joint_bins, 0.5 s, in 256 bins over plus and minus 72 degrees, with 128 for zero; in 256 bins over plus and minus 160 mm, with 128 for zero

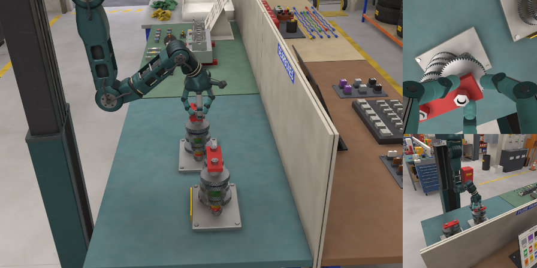R joints 8 -4 132 20 -93 155, 381 -2 223, -1 0 -100, -90 -43 1, 33, tips 0 -24 152, 21 12 153, -23 13 153. Torso joints 829. Base. Camera 201 -1336 914, 12 86 -50, 99 -16 -4

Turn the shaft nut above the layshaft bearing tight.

119 130 126 123 130 135 52 128 128 128 128 128 128 130 127 127 128 128 128 128
